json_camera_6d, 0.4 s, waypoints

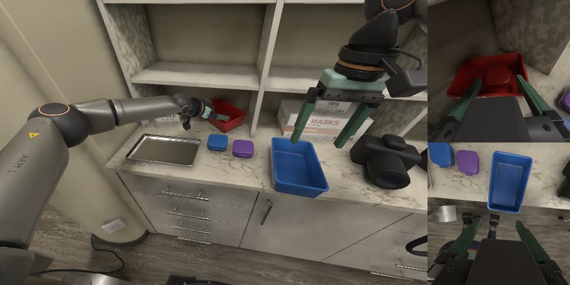R 224 -6 335, 0 75 66, 99 10 -12, 80. L 25 -130 682, 58 -3 82, 69 56 -47, 80. Camera 433, 0 -75 -66
{"right": {"position": [0.224, -0.006, 0.335], "rotation": [0.155, -0.655, 0.740, 0.988, 0.103, -0.115], "gripper": 0.080}, "left": {"position": [0.025, -0.130, 0.682], "rotation": [0.440, -0.829, -0.345, 0.687, 0.558, -0.465], "gripper": 0.080}}

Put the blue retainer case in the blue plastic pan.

{"right": {"position": [0.224, -0.006, 0.335], "rotation": [0.155, -0.655, 0.739, 0.988, 0.103, -0.116], "gripper": 0.080}, "left": {"position": [-0.006, -0.103, 0.628], "rotation": [0.549, -0.765, -0.335, 0.522, 0.628, -0.577], "gripper": 0.080}}
